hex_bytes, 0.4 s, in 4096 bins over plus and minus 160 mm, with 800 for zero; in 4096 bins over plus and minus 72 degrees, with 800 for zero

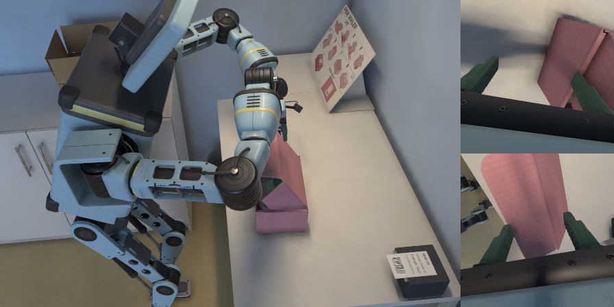R 71 874 986, 14 99 4, 99 -14 -8, 76. L 107 1080 1167, 3 93 -38, 3 -38 -93, 110. Base. Camera 1172, -4 69 73, 100 5 0

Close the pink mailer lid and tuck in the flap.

A4477A9F87D07D87A04F380080080080080080000D800800800
